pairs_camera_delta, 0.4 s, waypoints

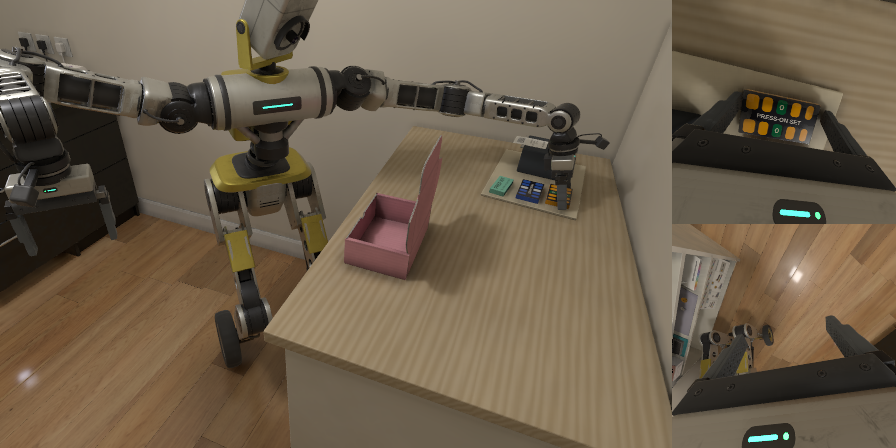R -441 25 740, -2 83 56, -92 21 -34, 110. L 605 -77 1168, 23 87 43, -48 48 -73, 110. Base. Camera 600, 2 -83 -56

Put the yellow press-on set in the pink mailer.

R: position x=+0 y=+0 z=+0 | L: position x=-1 y=-6 z=-3 grip=-21 | base forward=+0 left=+0 turn_left=+0.0
